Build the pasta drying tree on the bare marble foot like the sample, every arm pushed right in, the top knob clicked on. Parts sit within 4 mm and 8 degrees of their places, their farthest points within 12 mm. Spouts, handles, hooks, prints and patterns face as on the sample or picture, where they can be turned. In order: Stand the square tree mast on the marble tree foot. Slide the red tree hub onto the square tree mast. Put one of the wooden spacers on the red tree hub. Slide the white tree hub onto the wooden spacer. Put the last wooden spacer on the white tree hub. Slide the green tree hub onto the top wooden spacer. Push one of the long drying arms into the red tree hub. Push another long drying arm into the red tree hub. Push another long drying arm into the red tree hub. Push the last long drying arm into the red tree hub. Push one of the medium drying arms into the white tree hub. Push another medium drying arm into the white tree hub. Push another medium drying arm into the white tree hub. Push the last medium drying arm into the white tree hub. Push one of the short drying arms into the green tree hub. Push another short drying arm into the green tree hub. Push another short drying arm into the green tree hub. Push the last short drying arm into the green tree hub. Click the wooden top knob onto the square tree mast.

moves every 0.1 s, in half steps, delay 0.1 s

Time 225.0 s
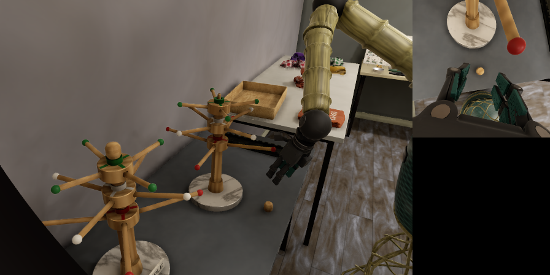C528 R562646451475592530577500564057e605520524

R492594520504498505500e462566495
R492566516e475552496
R495540511502500503500e484532499
R499518506e493516500
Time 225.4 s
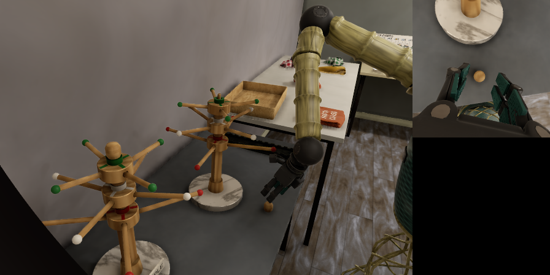C528 R561667455472591531575501566057e597533523

Re500506503
hold
hold
R499508498
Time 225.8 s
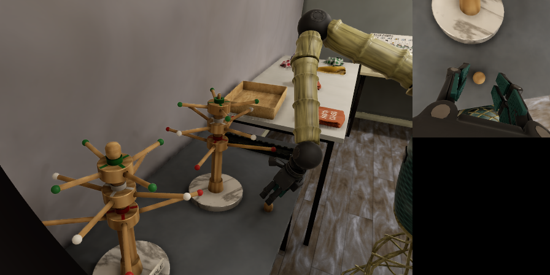C528 R561669456471590532575501566057e596536524

R499518498
R499530498
R498538501500498497500
R500540500
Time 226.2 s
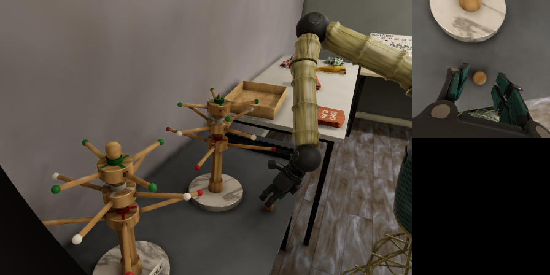C528 R560673455471590532575501566057e594538523

R502536499500500500500
R499526498
R499516498
hold
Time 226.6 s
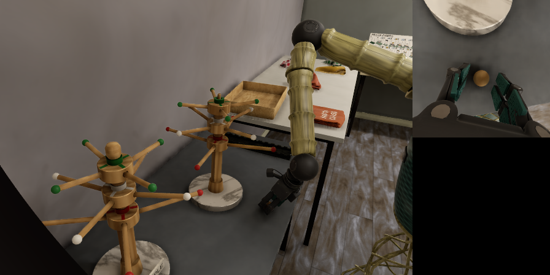C528 R560681455472591532575500566057e591544522

hold
R501500502500500500460
R500500500500500500460
R500500500500500500460
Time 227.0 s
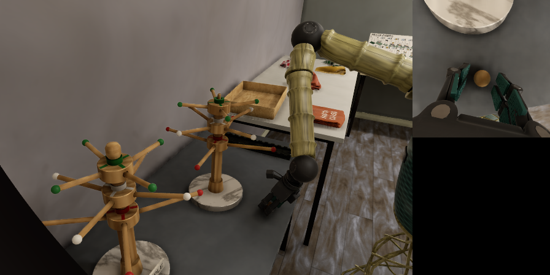C528 R560682455472591532575500566054e591545521

R500500500500500500466
hold
hold
hold
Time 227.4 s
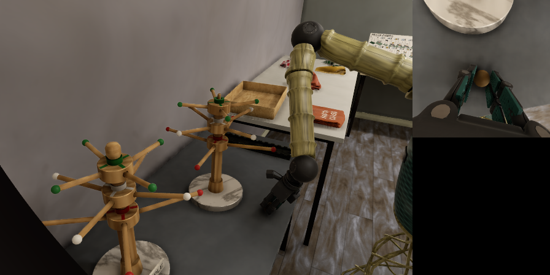C528 R560682455472591531575500566031e591545521

hold
R499488498
R499472496
R496448488e513464501
R493424480e519448499
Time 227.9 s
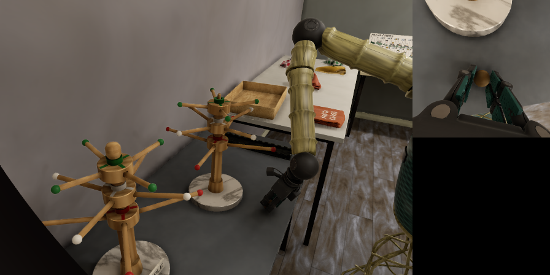C528 R560678455472591531575500566031e592543521

R491402477e525428494
R492388471e530420491
R493382470e535418490
R496384474499502498500e540422494
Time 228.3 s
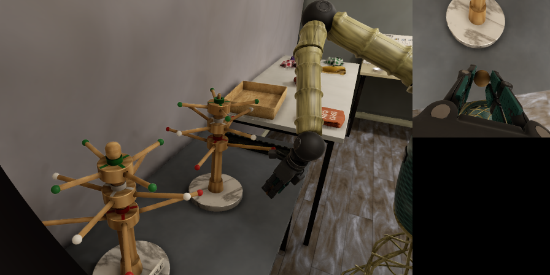C528 R558655449471591531575501566031e597528521

R496384481499506498500e545426497
R496382488500508500500e550430501
R496380498500508500500e556434506
R493380507500510500500e560438511
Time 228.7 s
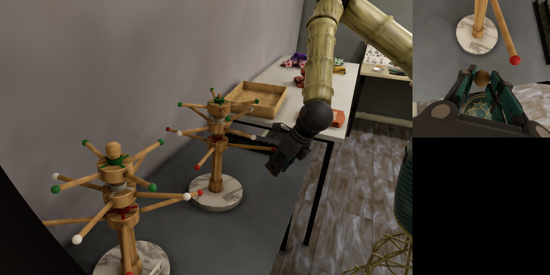C528 R558629445473591532577501563031e607511520

R484384519500512500500e559448517
R475390530502514499500e556458519
R463398541502514499500e551466520
R450404551500514500500e544474517
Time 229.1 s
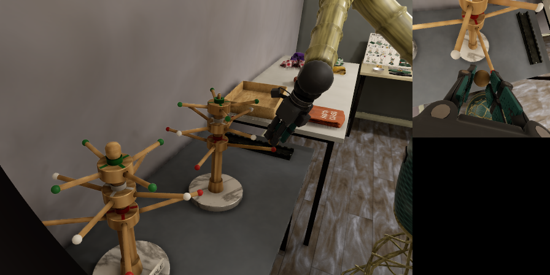C528 R554604450476591534583501556031e620500524

R439414556500514500500e532484514
R429424559501512502500e519492509
R419434559503510500500e504498502
R413440558503510500500e492502496
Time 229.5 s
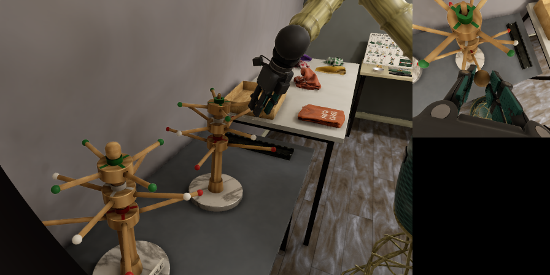C528 R540585463480591536588501548031e628496527

R411448554502510503500e483506490
R409456551502508503500e476510488
R418468544e472512486
R430480533501502502500e474512484
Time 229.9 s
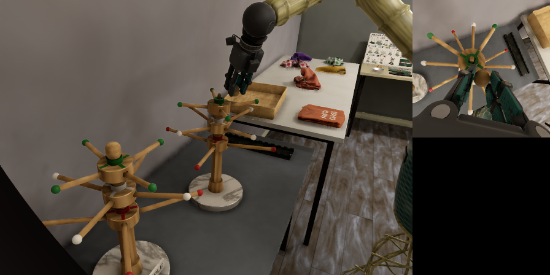C528 R521574475482591538591500542031e624498526

R454490521e480510490
R474496512e488506494
R490500503501500502500e495502496
Re496502498
